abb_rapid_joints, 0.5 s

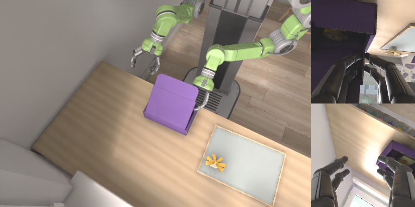R joints 2 -46 50 121 131 113 22, 411 -260 214, 53 -22 -82, -29 86 -42, 72, tips 19 -44 147, 18 44 147, -18 44 147, -18 -44 146. L joints -49 -40 41 97 -27 -73 -5, 449 25 126, 85 2 -53, -8 99 -8, 0, tips 18 8 146, 18 -5 146, -18 -6 147, -18 8 146. Torso joints 724. Base. Camera 878 127 1055, -35 -26 -90, -48 87 -6
T_ROB_R: MoveAbsJ [1.7,-45.5,50.2,121.4,130.6,113.5,22.3], vmax, fine, tool0;
T_ROB_R: g_MoveTo 71.7;
T_ROB_R: Set_thumb [18.7,-43.5,146.9];
T_ROB_R: Set_index [18.4,44.1,146.9];
T_ROB_R: Set_middle [-18.4,43.9,147.0];
T_ROB_R: Set_ring [-18.4,-43.7,146.4];
T_ROB_L: MoveAbsJ [-48.7,-40.2,41.0,96.9,-27.0,-73.3,-4.8], vmax, fine, tool0;
T_ROB_L: g_MoveTo 0.0;
T_ROB_L: Set_thumb [18.4,8.4,145.8];
T_ROB_L: Set_index [18.4,-5.3,146.1];
T_ROB_L: Set_middle [-18.4,-6.0,146.6];
T_ROB_L: Set_ring [-18.4,7.6,146.2];
Set_torso [724.3];
Set_base [0.0,0.0,0.0];

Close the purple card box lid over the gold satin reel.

T_ROB_R: MoveAbsJ [-0.5,-50.0,65.5,113.5,127.1,127.4,-9.6], vmax, fine, tool0;
T_ROB_R: Set_index [18.4,44.1,147.0];
T_ROB_R: Set_middle [-18.4,43.6,147.0];
T_ROB_R: Set_ring [-18.4,-42.8,145.9];
T_ROB_L: MoveAbsJ [-48.5,-40.1,41.0,96.7,-26.7,-73.2,-5.0], vmax, fine, tool0;
T_ROB_L: g_MoveTo 0.2;
T_ROB_L: Set_thumb [18.4,-3.3,140.1];
T_ROB_L: Set_index [18.4,8.1,139.7];
T_ROB_L: Set_middle [-18.4,12.6,136.8];
T_ROB_L: Set_ring [-18.9,-5.6,139.9];
Set_base [0.0,0.1,0.0];
